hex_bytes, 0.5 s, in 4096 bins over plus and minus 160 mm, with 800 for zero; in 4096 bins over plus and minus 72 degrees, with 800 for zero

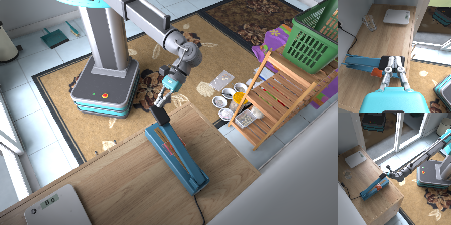R -7 587 434, -53 57 -63, -76 1 65, 0. Camera 834, 4 83 56, 100 -5 0

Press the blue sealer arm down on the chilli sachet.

7E5805815800800800FF6
